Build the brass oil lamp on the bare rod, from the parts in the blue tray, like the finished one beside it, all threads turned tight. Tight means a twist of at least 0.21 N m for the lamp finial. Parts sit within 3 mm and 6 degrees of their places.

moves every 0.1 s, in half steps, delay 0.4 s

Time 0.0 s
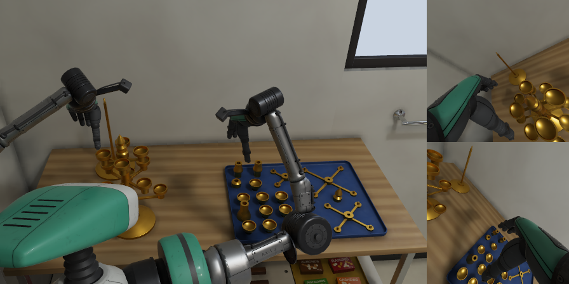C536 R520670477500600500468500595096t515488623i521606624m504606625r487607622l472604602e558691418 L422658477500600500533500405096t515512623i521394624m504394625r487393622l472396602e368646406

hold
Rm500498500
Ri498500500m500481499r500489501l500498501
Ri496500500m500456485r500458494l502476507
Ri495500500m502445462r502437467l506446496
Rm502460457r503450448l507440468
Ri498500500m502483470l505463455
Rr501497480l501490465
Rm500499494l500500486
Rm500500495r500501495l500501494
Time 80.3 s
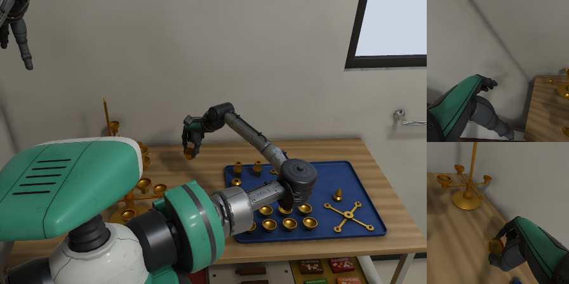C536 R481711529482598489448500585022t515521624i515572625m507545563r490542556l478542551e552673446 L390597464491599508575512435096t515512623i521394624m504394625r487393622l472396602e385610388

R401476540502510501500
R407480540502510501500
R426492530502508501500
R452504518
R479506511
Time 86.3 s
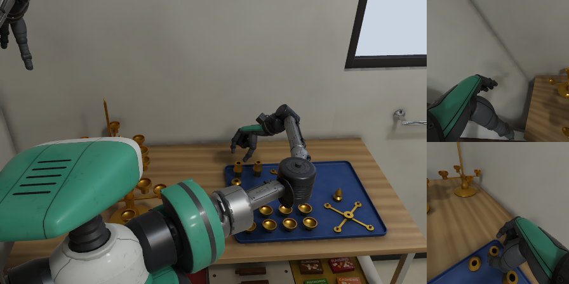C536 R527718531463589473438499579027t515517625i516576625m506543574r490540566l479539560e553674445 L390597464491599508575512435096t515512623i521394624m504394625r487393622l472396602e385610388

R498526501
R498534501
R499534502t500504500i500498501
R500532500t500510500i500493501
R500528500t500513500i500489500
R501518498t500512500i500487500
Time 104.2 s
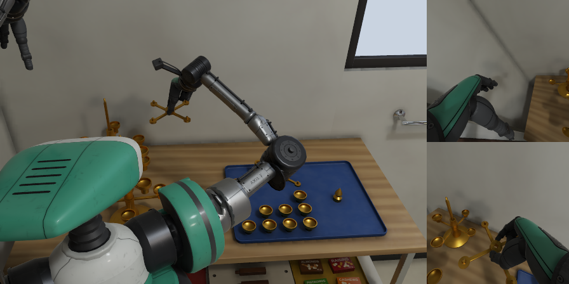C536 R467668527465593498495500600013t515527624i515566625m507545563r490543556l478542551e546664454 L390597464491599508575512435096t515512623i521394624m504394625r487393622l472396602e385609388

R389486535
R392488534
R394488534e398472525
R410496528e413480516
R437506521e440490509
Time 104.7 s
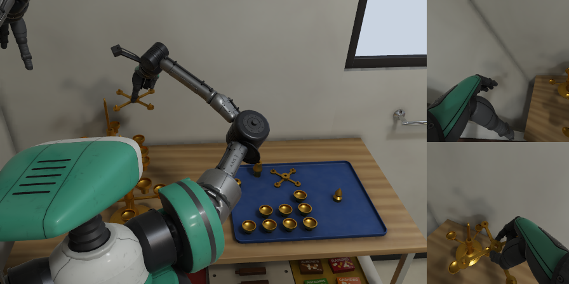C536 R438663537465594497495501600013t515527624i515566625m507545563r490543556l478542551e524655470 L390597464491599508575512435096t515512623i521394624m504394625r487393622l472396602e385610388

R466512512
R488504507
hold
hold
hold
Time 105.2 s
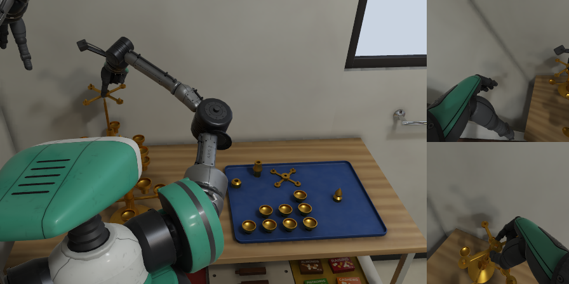C536 R416663544465594498495500600013t515527624i515566625m507545563r490543556l478542551e501649476 L389597464491599508575512435096t515512623i521394624m504394625r487393622l472396602e385610388

hold
hold
hold
hold
R502510499
R502522499498502499500
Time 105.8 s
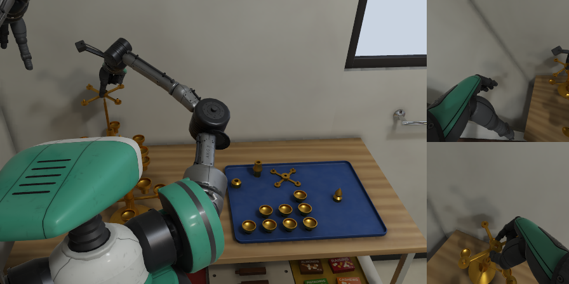C536 R415663545464593498495500600013t515527624i515566625m507545563r490543556l478542551e499649476 L390597464491599508575512435096t515512623i521394624m504394625r487393622l472396602e385610388

R502530499
R500528500
R500528500
R501532498
R502544499
R501564498
R500578500e516524502
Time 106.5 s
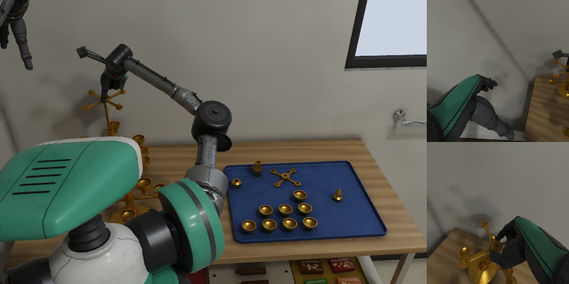C536 R415669545465594498496501600013t515527624i515566625m507545563r490543556l478542551e501652476 L390597464491599508575512435096t515512623i521394624m504394625r487393622l472396602e385610388

R500584500500498500500e514522502
R501568498e512522501
R502550499
R501536498
R500526500
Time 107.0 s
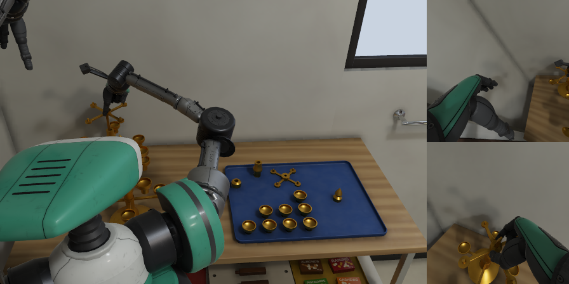C536 R415680545465594498496501600013t515527624i515566625m507545563r490543556l478542551e504657477 L390597464491599508575512435096t515512623i521394624m504394625r487393622l472396602e385610388

R501514498
hold
hold
hold
Rt502514496i502486496
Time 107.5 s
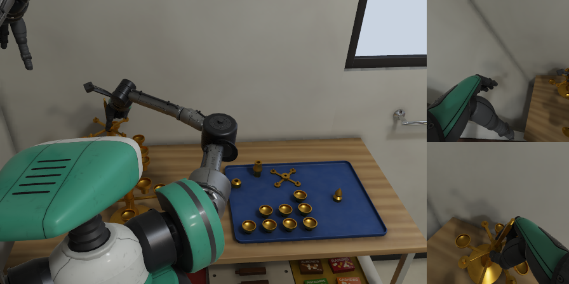C536 R415696545465594498495501600013t515527624i515566625m507545563r490543556l478542551e506662477 L390597464491599508575512435096t515512623i521394624m504394625r487393622l472396602e384609388

Rt501505499i501495499
Rt500499500i500501500
Rt500499500i500501500
R500500500t500498500i500501500
Rt500498500i500502500
Rt500494500i500505500m500500502r500499501l500499501
Rt500491500i500509500m500499506r500497503l500500503
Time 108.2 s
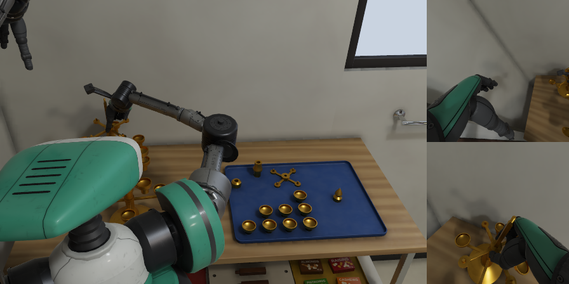C536 R415697545465594498495500600015t515526624i515568625m507545563r490543556l478542551e506662477 L390597464491599508575512435096t515512623i521394624m504394625r487393622l472396602e385609388

Ri500508500r500498506l500499503
Rm500500506r500500505l501498506
Rm500500506r500500503
Rr500500502l500500503
Rr500500502l500500502
Rr500500502
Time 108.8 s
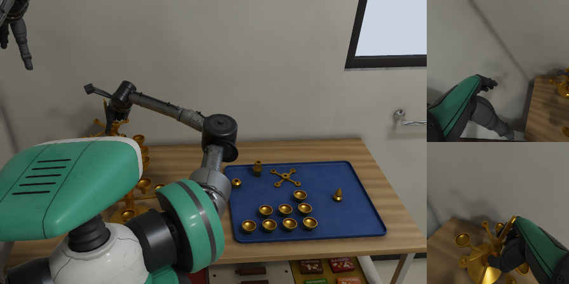C536 R415697545465594498495501600028t515517624i515576625m507544568r490540559l478541553e506662477 L390597464491599508575512435096t515512623i521394624m504394625r487393622l472396602e384609388

Rr500500502l501500501
Rr500500502l501500501
hold
R502496499
R516482500
R535464501
R560452499501496496500
R583452493502490494500
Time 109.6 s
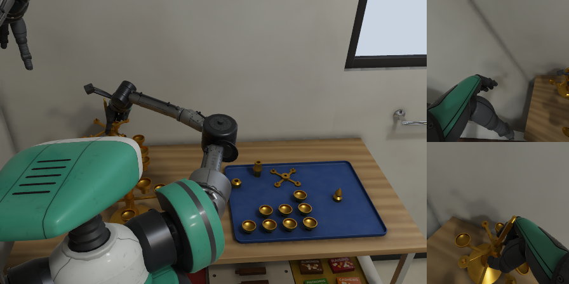C536 R415697545465594498495501600030t515516624i515578625m507544574r490540566l479539560e506662477 L390597464491599508575512435096t515512623i521394624m504394625r487393622l472396602e385609388

R597470484501482490500
R606494476502476486500
R605514470502470484500
R606524468502468484500
R604528465505468483500
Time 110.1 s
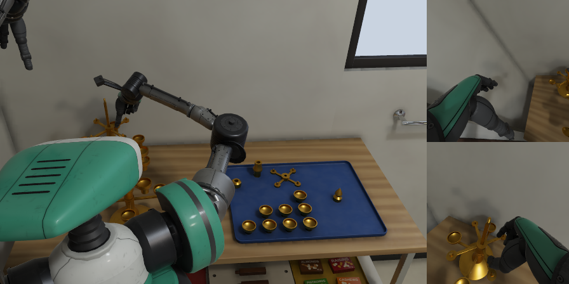C536 R426689545467594498492500600030t515516624i515578625m507544574r490540566l479539560e515661475 L389597464491599508575512435096t515512623i521394624m504394625r487393622l472396602e385609388

R604526465507468483500
R604526465507468483500
R604526465507468483500t500497500i500503500
R604526465506468485500t500496500i500504500
R604528465508468486500
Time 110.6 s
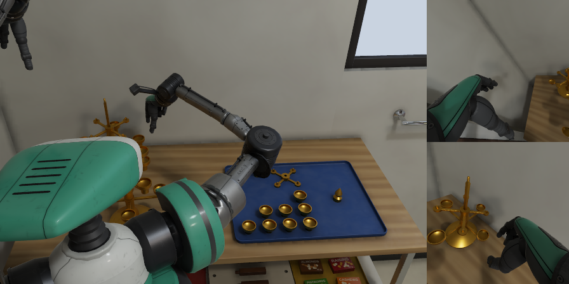C536 R454692537481598494467500595030t515516624i515578625m507544574r490540566l479539560e535665464 L390597464491599508575512435096t515512623i521394624m504394625r487393622l472396602e384609388

R604528465510468486500e550518428
R605526463510468486500e544522427
R605526463512468487500e538526427
R604526465512468487500
R605528463511468488500
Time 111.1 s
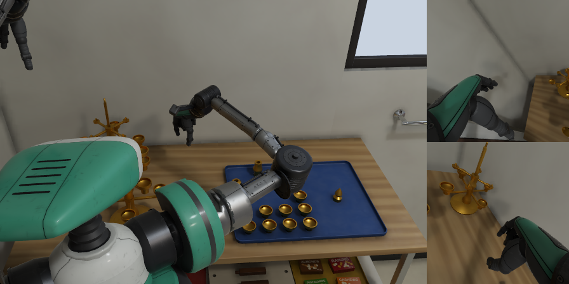C536 R482699528496600498442499582035t515513624i515582625m507544574r490540566l479539560e552668447 L390597464491599508575512435096t515512623i521394624m504394625r487393622l472396602e385609388

R607528464513468489500
R609528464515468490500
R607528464515468490500e510528432
R607528464515468491500 Le501500498
R607528464515468491500
